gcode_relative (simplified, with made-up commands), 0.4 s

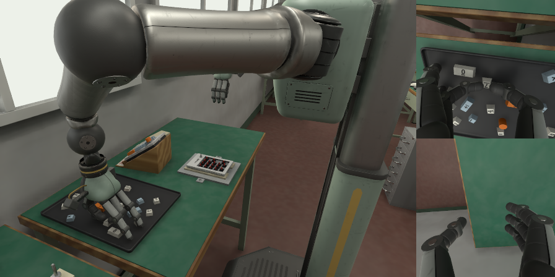R 414 -333 172, -1 0 -100, 1 100 0, 72, tips 0 -45 145, 23 44 147, 0 44 147, -23 44 147. L 464 391 12, -9 0 -100, 100 1 -9, 8, tips 0 15 129, 23 -83 143, 0 -11 131, -23 -82 144. Base. Camera 51 759 479, 33 -85 -41, -93 -38 3

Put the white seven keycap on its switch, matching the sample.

T1 G91 G1 X0.2 Y0.3 Z0.0
T2 G91 G1 X-14.2 Y-36.6 Z35.2 A0.0 B0.1 C10.0 S0.0
T2 M100 (index) 0.0 2.1 1.4
T2 M100 (ring) 0.0 1.0 0.2
